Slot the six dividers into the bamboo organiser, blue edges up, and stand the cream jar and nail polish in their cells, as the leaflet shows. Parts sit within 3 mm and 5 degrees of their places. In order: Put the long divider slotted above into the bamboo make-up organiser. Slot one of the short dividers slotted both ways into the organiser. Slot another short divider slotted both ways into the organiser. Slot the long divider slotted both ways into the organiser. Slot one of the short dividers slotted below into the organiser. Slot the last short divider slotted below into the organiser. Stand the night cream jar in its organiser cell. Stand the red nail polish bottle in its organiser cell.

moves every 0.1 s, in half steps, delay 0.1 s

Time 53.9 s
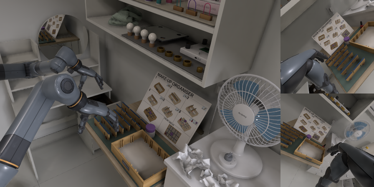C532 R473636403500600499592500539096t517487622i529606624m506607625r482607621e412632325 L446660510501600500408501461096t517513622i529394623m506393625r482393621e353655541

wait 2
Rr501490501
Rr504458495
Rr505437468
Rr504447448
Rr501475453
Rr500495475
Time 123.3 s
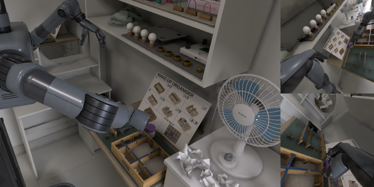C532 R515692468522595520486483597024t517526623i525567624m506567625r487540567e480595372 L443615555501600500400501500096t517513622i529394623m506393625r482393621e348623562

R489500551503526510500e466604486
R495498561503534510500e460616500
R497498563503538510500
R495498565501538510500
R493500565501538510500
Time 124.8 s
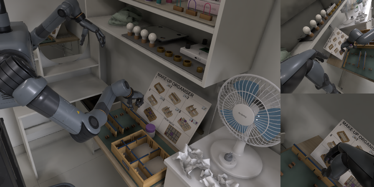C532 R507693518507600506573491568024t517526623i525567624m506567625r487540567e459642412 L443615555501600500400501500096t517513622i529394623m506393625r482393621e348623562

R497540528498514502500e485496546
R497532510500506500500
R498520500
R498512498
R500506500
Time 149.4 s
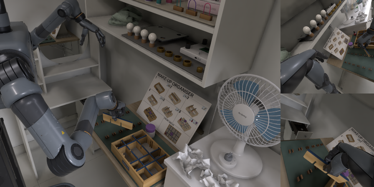C532 R483689482503600504538495593000t516538623i524554624m506554624r487542556e456637370 L443615555501600500400501500096t517513622i529394623m506393625r482393621e348623562

R536500458500464502500e543426471
R534500458500462500500
R534500458500464500500
R536502458498464502500
R536502458498464502500
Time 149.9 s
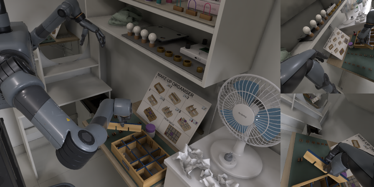C532 R492689472501600505507495600000t516538623i524554624m506554624r487542556e467618362 L443615555501600500400501500096t517513622i529394623m506393625r482393621e348623562

R536500458500464502500
R534500458500462502500
R534500458500462500500
R534500458500462500500
R534502458500462502500
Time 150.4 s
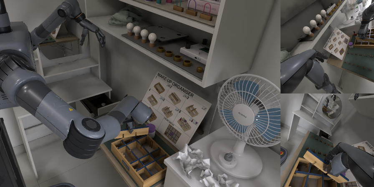C532 R502689461499600505473494596000t516538623i524554624m506554624r487542556e472610364 L443615555501600500400501500096t517513622i529394623m506393625r482393621e348623562

R532506462500464502500
R530512465500468500500
R520518476500478500500
R509518487500488500500
R502514496500496500500
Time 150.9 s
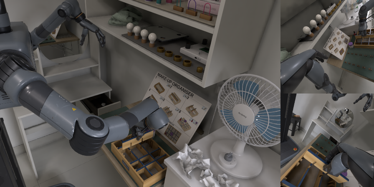C532 R511691450496600506443493582000t516538623i524554624m506554624r487542556e474612369 L443615555501600500400501500096t517513622i529394623m506393625r482393621e348623562

R500508500
R500504500
hold
hold
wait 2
R500508500498498500500
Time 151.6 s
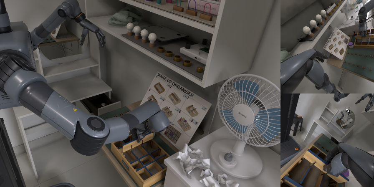C532 R511693449496600506442493581000t516538623i524554624m506554624r487542556e474614370 L443615555501600500400501500096t517513622i529394623m506393625r482393621e348623562

R498516500496496500500
R498522502
R500524502
R500526500
R500524498
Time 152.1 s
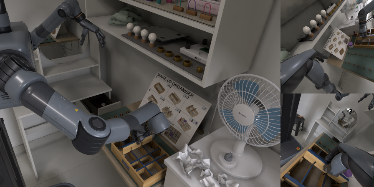C532 R511697450496600504440494580000t516538623i524554624m506554624r487542556e474616373 L443615555501600500400501500096t517513622i529394623m506393625r482393621e348623562

R498526500
R500526500
R500524500
R500524500
R500522500
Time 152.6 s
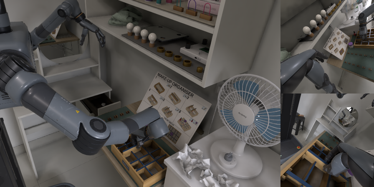C532 R511704450496600504440494580000t516538623i524554624m506554624r487542556e474619376 L443615555501600500400501500096t517513622i529394623m506393625r482393621e348623562

R498520500e503502510
R500514500e503500508
R500506500
hold
R500502498
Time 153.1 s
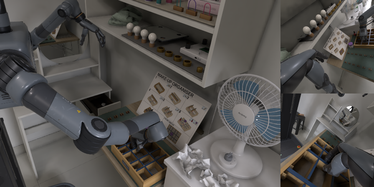C532 R511709450496600504440494580000t516538623i524554624m506554624r487542556e474621378 L443615555501600500400501500096t517513622i529394623m506393625r482393621e348623562

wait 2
Rt502512496i499493497m500494497
Rt499500500i500499500m500499500
R500500500t500499500i500501500m500501500
Rt500499500i500502500m500502500
Rt500499500i500502500m500502500
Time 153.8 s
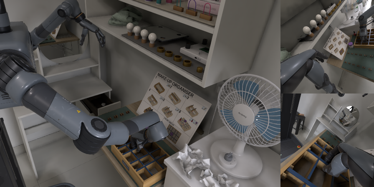C532 R511709450496600504440494580003t516536624i524555625m506555625r487542556e474621378 L443615555501600500400501500096t517513622i529394623m506393625r482393621e348623562

Rt500498500i500503500m500503500
R500494500t500491500i501509500m500509500r500499504
R500484500t501486500i501514500m500514500r500498506
R500470500t501483500i502518500m500518500r500498506
R500460500t500482500i502518500m500518500r500499506
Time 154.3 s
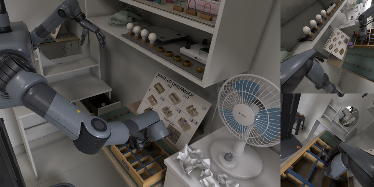C532 R511707450496600504441494580024t517526624i525566625m506566625r487540561e474620377 L443615555501600500400501500096t517513622i529394623m506393625r482393621e348623562

R500452500t500482500i502518500m500518500
R502448504498502500500t500482500i502518500m500518500r500501503
R508450515498506500500
R515456531500512500500
R525470546498520500500r500500501
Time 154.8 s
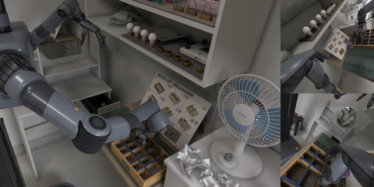C532 R512695451496600503442495581072t517503624i528591625m506591625r487540566e475615373 L443615555501600500400501500096t517513622i529394623m506393625r482393621e348623562

R530486557498524500500e516496533
R533496563498526500500e516498540
R535498563498526498500
R533500563500526498500
R533500561500528498500
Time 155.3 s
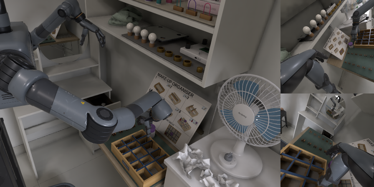C532 R521691468497600502464497593076t517500624i528593625m506593625r487540567e479614382 L443615555501600500400501500096t517513622i529394623m506393625r482393621e348623562

R533500561500528496500
R531504561500526496500
R526512552500522498500
R520518540500518498500
R515520525500512498500
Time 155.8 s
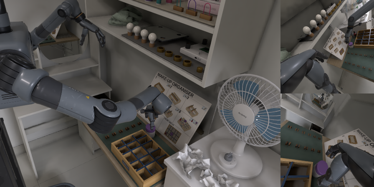C532 R529692483499600502486498599076t517500624i528593625m506593625r487540567e481616395 L443615555501600500400501500096t517513622i529394623m506393625r482393621e348623562

R507520511
R502516504500502498500
R500512502
R500508500
R500504500
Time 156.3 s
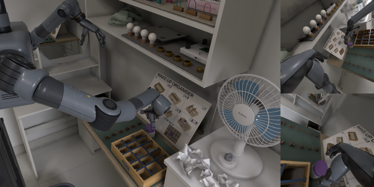C532 R530696486500600501490499600076t517500624i528593625m506593625r487540567e480618400 L443615555501600500400501500096t517513622i529394623m506393625r482393621e348623562

R500502500
hold
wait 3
R500508498t500504500i500496500m500495500
R502518496
R502526496t500504500i500496500m500495500
